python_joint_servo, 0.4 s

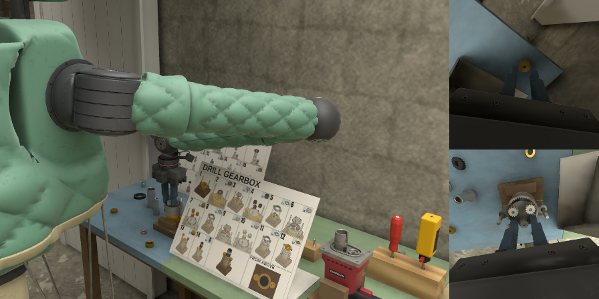R joints 80 32 -109 127 68 -76 102, 507 -21 116, 0 -1 -100, -4 -100 1, 25. L joints 69 39 -87 73 -103 75 -39, 912 314 49, 0 0 -100, 96 28 0, 25. Torso joints 745. Base. Camera -545 -955 762, 78 53 -32, 57 -82 1
right.servo_j([1.403, 0.564, -1.907, 2.221, 1.181, -1.333, 1.773])
right.gripper.move(0.025)
left.servo_j([1.212, 0.684, -1.524, 1.266, -1.793, 1.310, -0.679])
left.gripper.move(0.025)
torso.move(0.745)
base.move(0.000, 0.000, 0.000)

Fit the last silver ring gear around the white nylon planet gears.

right.servo_j([1.448, 0.574, -1.884, 2.251, 1.237, -1.353, 1.783])
